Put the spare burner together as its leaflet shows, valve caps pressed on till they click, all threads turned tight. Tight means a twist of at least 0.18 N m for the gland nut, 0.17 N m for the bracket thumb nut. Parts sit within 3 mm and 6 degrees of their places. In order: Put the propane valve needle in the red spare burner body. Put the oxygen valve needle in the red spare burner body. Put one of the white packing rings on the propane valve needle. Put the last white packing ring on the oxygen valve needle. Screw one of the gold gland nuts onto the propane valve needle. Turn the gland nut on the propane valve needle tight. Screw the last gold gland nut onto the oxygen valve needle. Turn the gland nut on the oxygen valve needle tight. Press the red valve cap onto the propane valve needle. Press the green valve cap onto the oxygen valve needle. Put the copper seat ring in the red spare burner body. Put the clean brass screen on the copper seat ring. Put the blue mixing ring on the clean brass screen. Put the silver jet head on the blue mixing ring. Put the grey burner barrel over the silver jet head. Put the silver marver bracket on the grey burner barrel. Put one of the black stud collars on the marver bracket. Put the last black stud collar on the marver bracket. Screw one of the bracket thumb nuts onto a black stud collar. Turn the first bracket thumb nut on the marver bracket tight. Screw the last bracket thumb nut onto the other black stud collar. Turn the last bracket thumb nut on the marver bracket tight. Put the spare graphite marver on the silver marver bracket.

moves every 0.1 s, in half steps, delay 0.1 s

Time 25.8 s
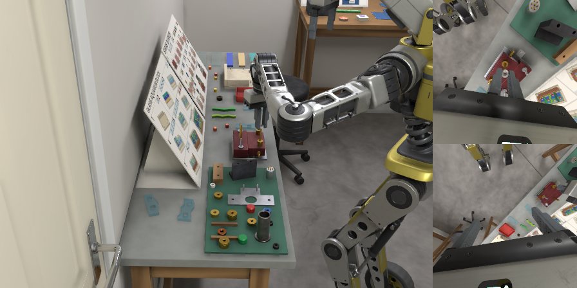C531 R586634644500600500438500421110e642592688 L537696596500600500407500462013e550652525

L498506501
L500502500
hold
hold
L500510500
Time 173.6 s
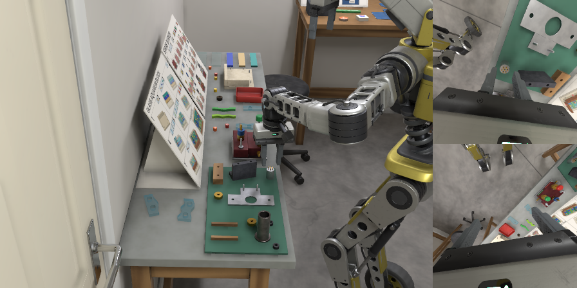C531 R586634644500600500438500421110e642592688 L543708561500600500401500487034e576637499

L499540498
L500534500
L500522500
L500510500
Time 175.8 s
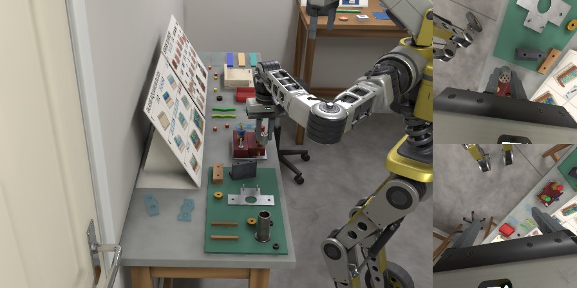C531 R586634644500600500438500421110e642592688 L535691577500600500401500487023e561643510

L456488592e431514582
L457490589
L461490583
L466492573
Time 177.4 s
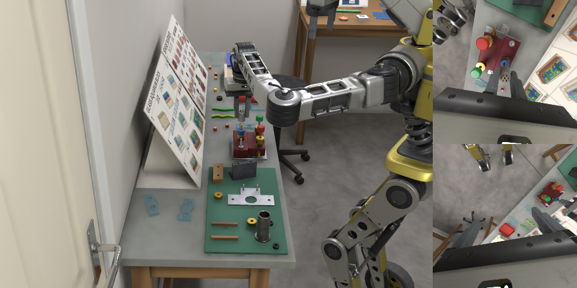C531 R586634644500600500438500421110e642592688 L521691605500600500401500487023e544647537

L500514500
L500518500
L500518500
L499516498
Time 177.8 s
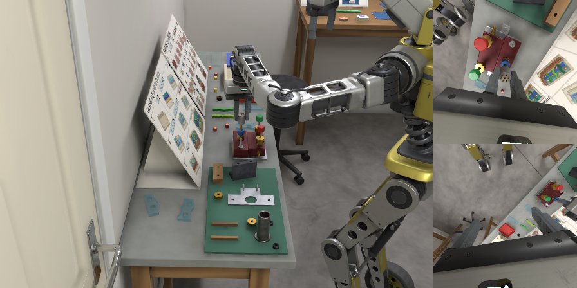C531 R586634644500600500438500421110e642592688 L521694605500600500401500487023e544648537

L500512500
L500506500
hold
hold
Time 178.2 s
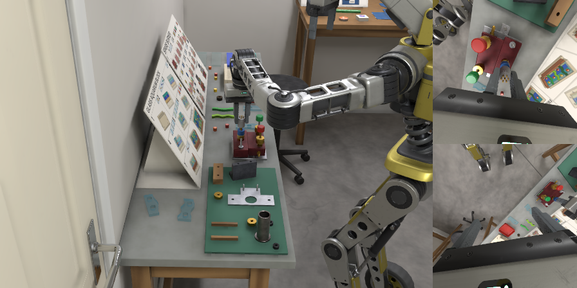C531 R586634644500600500438500421110e642592688 L521696605500600500401500487023e544649537

L500506500
L500514500
L500516500
L500514500500500500510
L500508500500500500508
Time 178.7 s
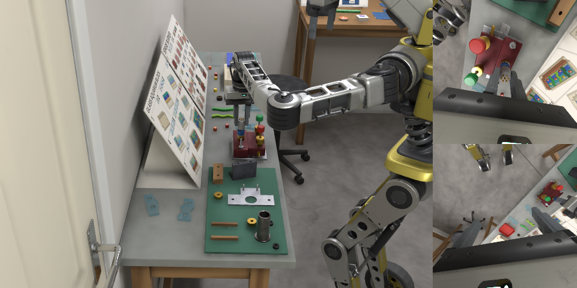C531 R586634644500600500438500421110e642592688 L521699605500600500401500487023e545650537

L500504500
hold
hold
hold
L500486500
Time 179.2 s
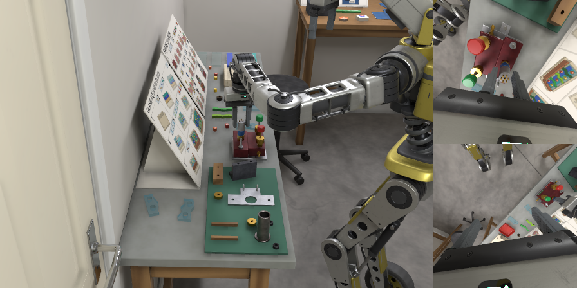C531 R586634644500600500438500421110e642592688 L521700605500600500401500487031e545650537

L502472499
L501458497
L501452487500500500511
L502464461
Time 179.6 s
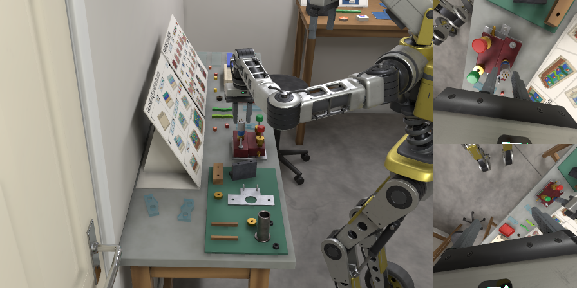C531 R586634644500600500438500421110e642592688 L521693604500600500401500487031e545648536

L507482433
L509494411
L509500400
L510504398
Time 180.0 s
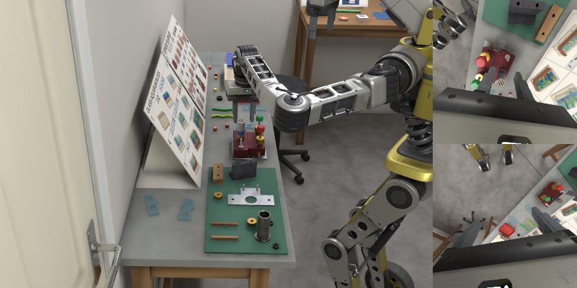C531 R586634644500600500438500421110e642592688 L523689589500600500401500487042e552645521

L509504396
L509502396
L509502396
L511504395
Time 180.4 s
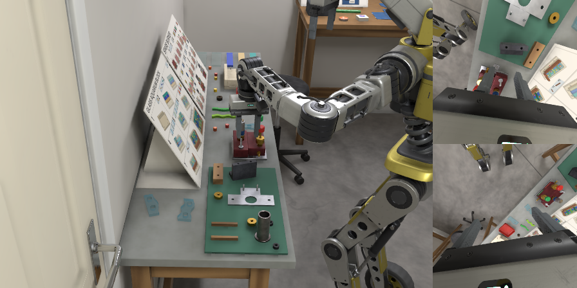C531 R586634644500600500438500421110e642592688 L525690566500600500401500487042e567640505

L511504395e576480447
L509502396e573484457
L509502396e572486464
L509504396
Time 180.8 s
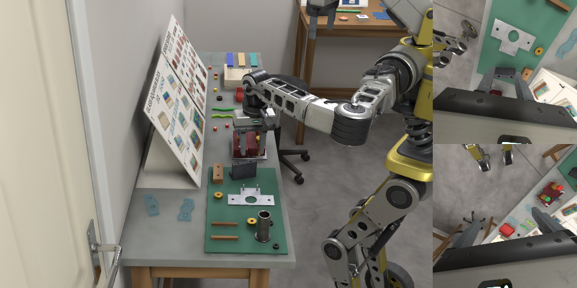C531 R586634644500600500438500421110e642592688 L527691544500600500401500487042e583636495

L509504396
L511504395
L509502396
L509502396500500500500
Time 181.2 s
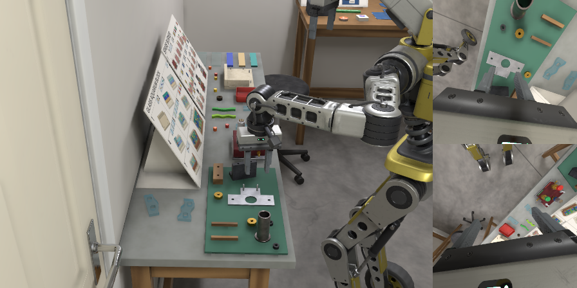C531 R586634644500600500438500421110e642592688 L530691521500600500401500487042e596633491

L509504396e539500491
L510510404e534502493
L509516417e522504496
L506524442
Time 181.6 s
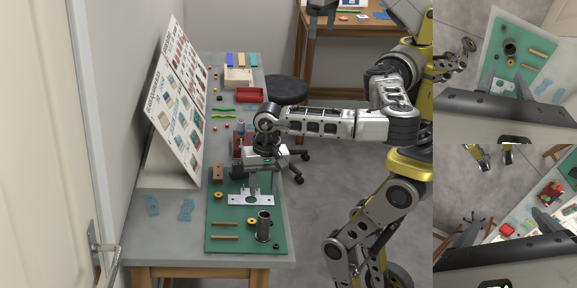C531 R586634644500600500438500421110e642592688 L532693500500600501401500487042e603633490

L500528468
L499522487
L500514496
L500506500
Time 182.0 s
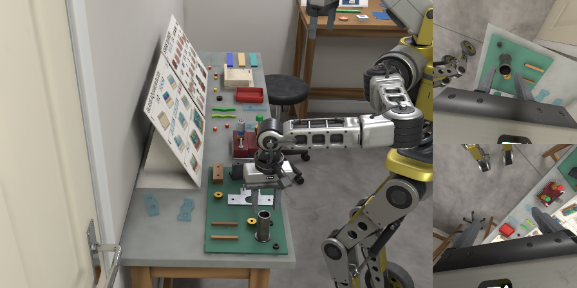C531 R586634644500600500438500421110e642592688 L532698494500600500401500487042e604634489

hold
hold
hold
hold
L500508500
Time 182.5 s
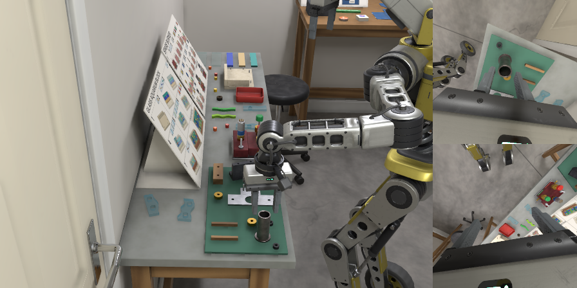C531 R586634644500600500438500421110e642592688 L532698494500600500401500487042e604634489

L499516503
L499526503
L498530501
L500526500
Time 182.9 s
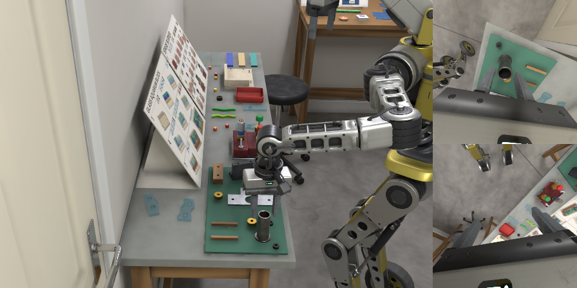C531 R586634644500600500438500421110e642592688 L532703494500600500401500487042e603635490

L500518500
L500510500
hold
hold
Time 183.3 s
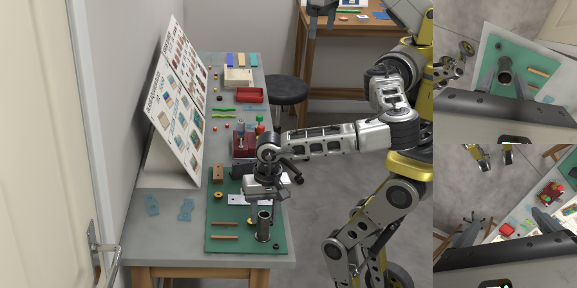C531 R586634644500600500438500421110e642592688 L532706494500600500401500487042e602635490

L500500500500500500460
L500500500500500500460
L500500500500500500469
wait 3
L500486500
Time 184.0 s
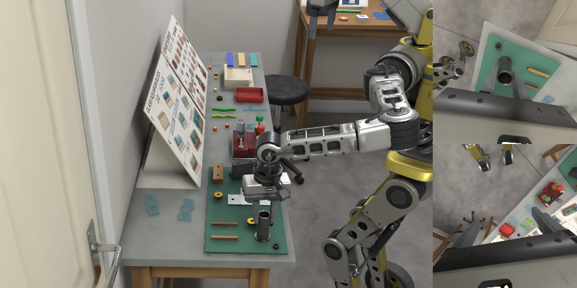C531 R586634644500600500438500421110e642592688 L532706494500600500401500487031e602635490

L500468506
L499448526
L495438549
L492446574
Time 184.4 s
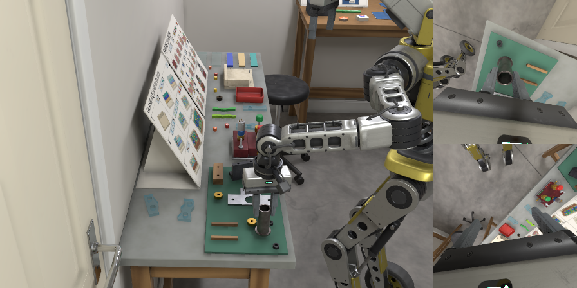C531 R586634644500600500438500421110e642592688 L532698497500600500401500487031e603633490

L491462593e472506504
L491474604
L490476607
L491478606
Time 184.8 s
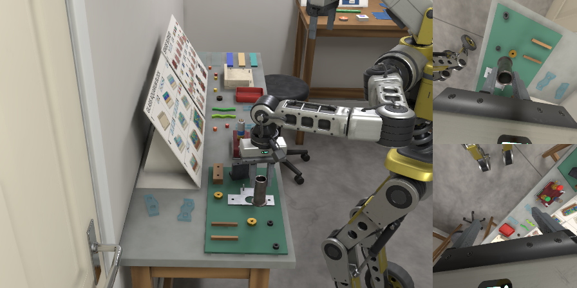C531 R586634644500600500438500421110e641592688 L530690518500600500401500487031e595634491

L489478605
L489478605
L491478606
L491478606
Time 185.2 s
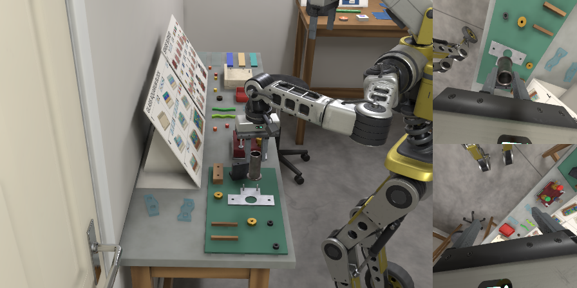C531 R586634644500600500438500421110e641592688 L527686540500600500401500487031e582636496

L489478605
L489478605
L491478604
L491478606
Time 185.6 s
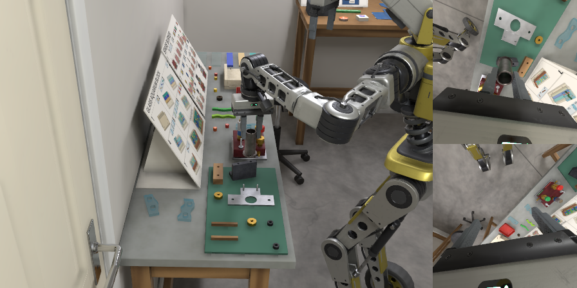C531 R586634644500600500438500421110e641592688 L525680566500600500401500487031e564640507

L490478607
L489478605
L491478604
L490480598e449498586
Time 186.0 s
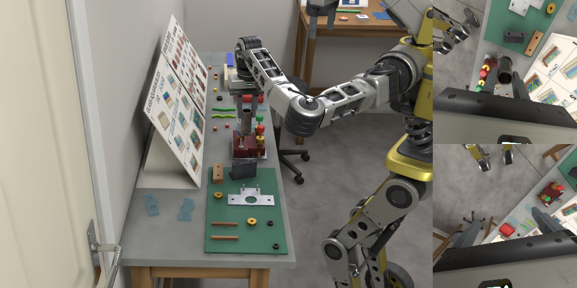C531 R586634644500600500438500421110e642592688 L523677586500600500401500487031e549644525

L491482589e461486577
L494492569e475486557
L496502546e485492538
L498508522
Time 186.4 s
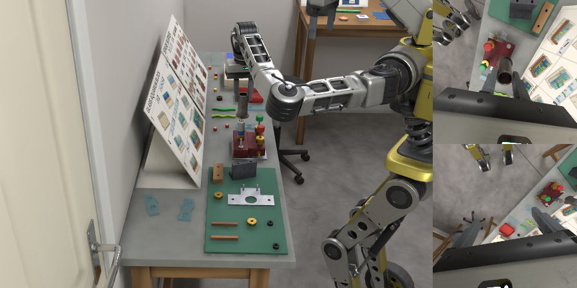C531 R586634644500600500438500421110e642592688 L522674603500600500401500487031e543642539

L499508509
L501506502
hold
hold
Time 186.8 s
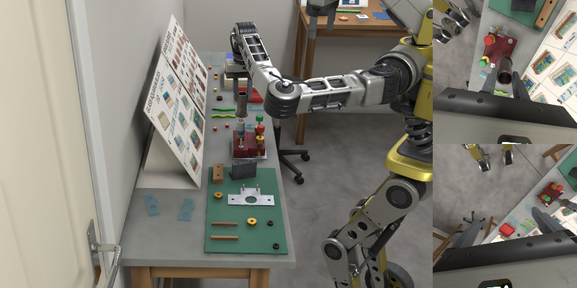C531 R586634644500600500438500421110e642592688 L521676605500600500401500487031e543642539

hold
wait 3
L500508500
L499516498
L499522498
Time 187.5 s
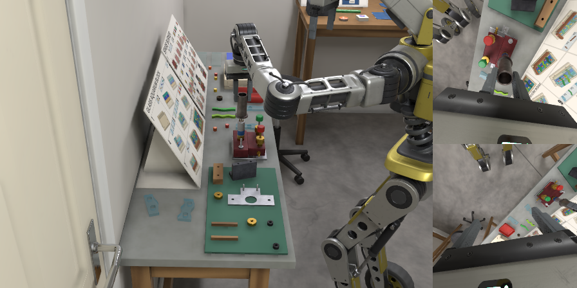C531 R586634644500600500438500421110e642592688 L521678605500600500401500487031e543643539

L500524500
L502520499
L500514500
hold
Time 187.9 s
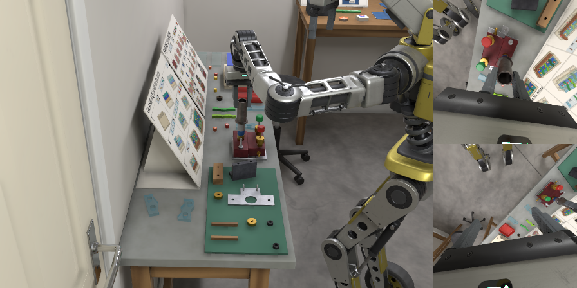C531 R586634644500600500438500421110e642592688 L521682605500600500401500487031e544644538

hold
hold
L500508500
L500522500
L502538499
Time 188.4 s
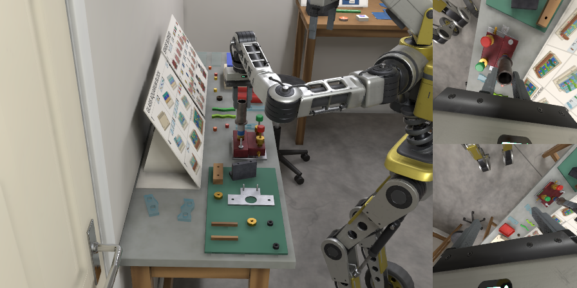C531 R586634644500600500438500421110e642592688 L521684605500600500401500487031e544645538

L502550499
L500554500
L500550500
L500536500
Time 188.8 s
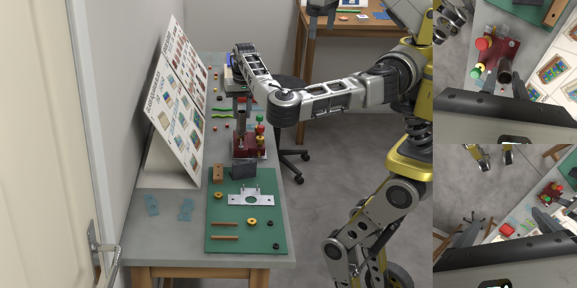C531 R586634644500600500438500421110e642592688 L521694605500600500401500487031e544649537

L499522498500500500510
L499510498500500500508
hold
hold
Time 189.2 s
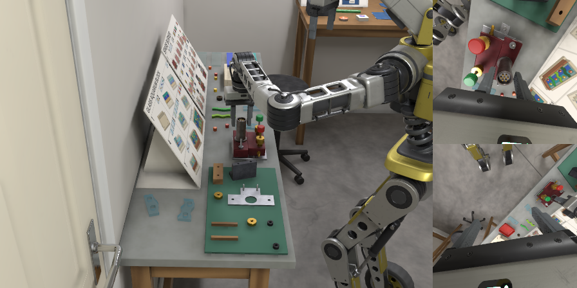C531 R586634644500600500438500421110e642592688 L521699605500600500401500487039e545650536

hold
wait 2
L500484500
L500468500
L502458495500504500500
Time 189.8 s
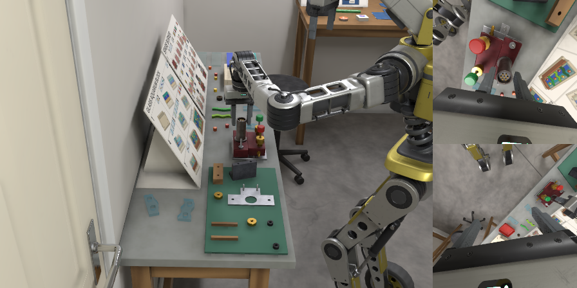C531 R586634644500600500438500421110e642592688 L521695604500600500401500487039e544649537

L502458482500512500540
L503474452500532500540
L506496425500552500532
L506512404500568500500
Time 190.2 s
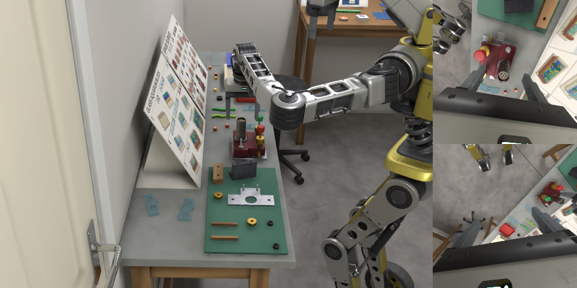C531 R586634644500600500438500421110e642592688 L522690595500600500400500510089e548647528

L507516395500576500500
L508516392500578500500
L508518392500580500500
L508518392498580501500
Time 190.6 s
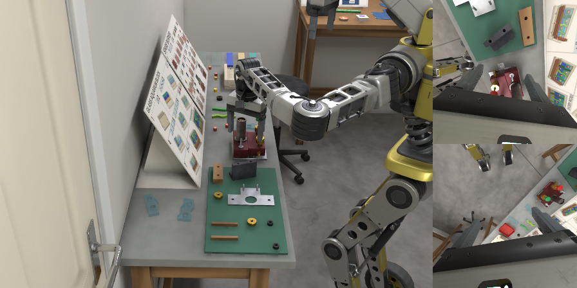C531 R586634644500600500438500421110e642592688 L524694569500600501427499568089e561643510

L507518390498580501500
L508518392500580500500e573478444
L509522394499578498500
L508532403500572500500
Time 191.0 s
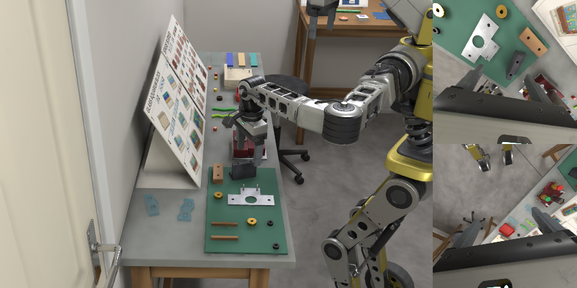C531 R586634644500600500438500421110e642592688 L525698549500600500469500595089e577638498

L506544416498562501500
L503546447498540501500
L503542473500520500500
L500530489
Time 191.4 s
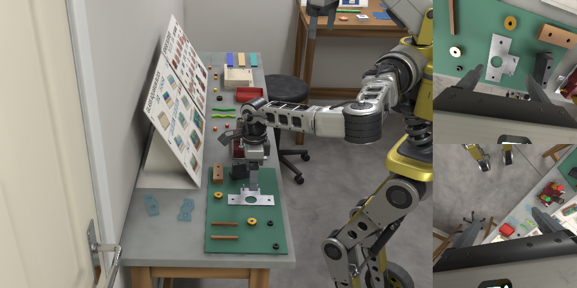C531 R586634644500600500438500421110e642592688 L526707537500600500501500600089e583635495

L499518496
L500508500
hold
hold
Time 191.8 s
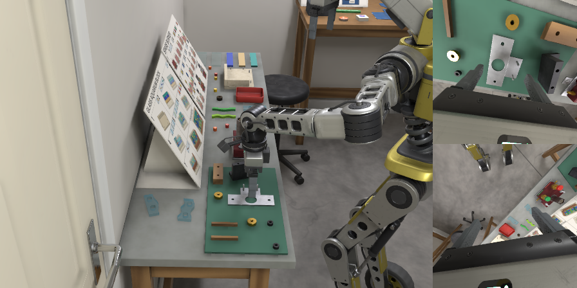C531 R586634644500600500438500421110e642592688 L526710536500600500501500600089e583635495

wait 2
L500508500
L500520500
L499536498
L501544497
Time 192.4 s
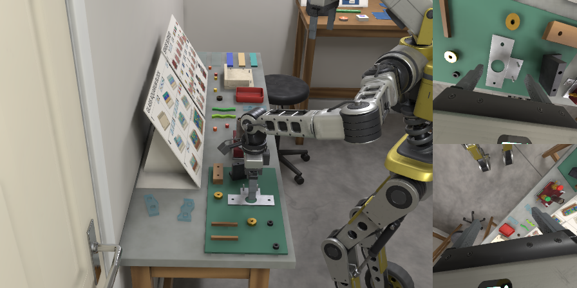C531 R586634644500600500438500421110e642592688 L526714536500600500501500600089e582635496

L502536499
L502524499
hold
L500504500
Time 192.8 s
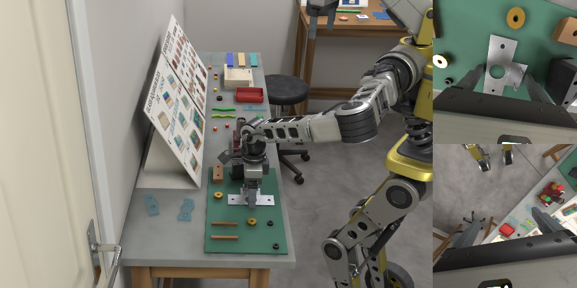C531 R586634644500600500438500421110e642592688 L527720536500600500501500600089e580635497

hold
L500500500500500500460
L500500500500500500460
L500500500500500500460
L500500500500500500490
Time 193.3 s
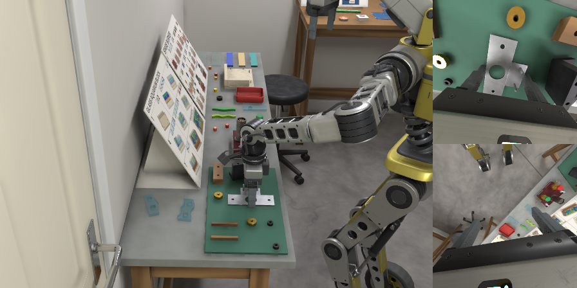C531 R586634644500600500438500421110e642592688 L527720536500600500501500600078e580636497

L500500500500500500490
L500500500500500500490
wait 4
L500484500500498500500
L500464500500492500500
L500436500500476500500e520502490
L498414507500460500500e520504490
